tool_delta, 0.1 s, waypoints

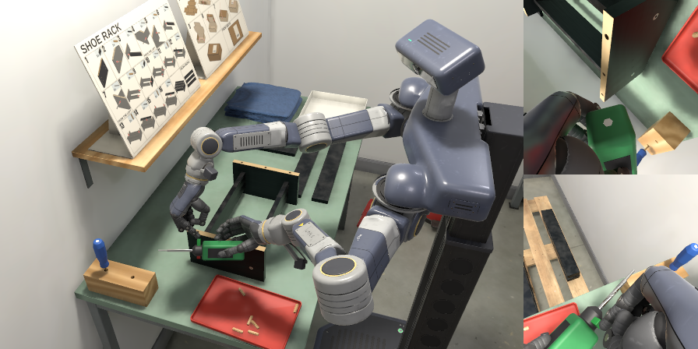R -161 843 828, 33 92 -20, -89 23 -39, 0, tips 21 44 81, 17 50 125, 6 43 75, -10 40 66, -22 39 60. L -97 886 810, -90 37 -23, 8 -38 -92, 35, tips 15 -23 124, 20 -73 125, 4 -75 126, -13 -69 121, -28 -69 109. Base. Camera 1093, 0 62 79, 100 0 0

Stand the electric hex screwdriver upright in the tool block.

R500500501499500500500t501502501i499502500m500500500r500500500l500500500 L493499496501500499485t503452476i500532489m500518494r501506498l500500500 B500500500
